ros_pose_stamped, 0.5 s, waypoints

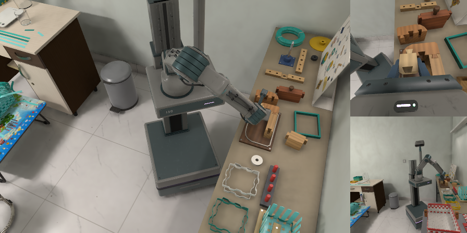R 297 324 78, -55 42 -72, 60 80 0, 43. Base. Camera 1016 -167 1104, -61 9 -79, 22 97 -6
pose: {position: {x: 0.2975, y: 0.3240, z: 0.0781}, orientation: {x: -0.294, y: -0.879, z: -0.120, w: 0.355}}
gripper: {position: 0.0429}
base: {forward: 0.0000, left: 0.0000, turn_left: 0.000}

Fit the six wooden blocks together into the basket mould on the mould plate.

pose: {position: {x: 0.2966, y: 0.3241, z: 0.0626}, orientation: {x: -0.294, y: -0.879, z: -0.120, w: 0.355}}
gripper: {position: 0.0328}
base: {forward: -0.0001, left: 0.0000, turn_left: 0.000}
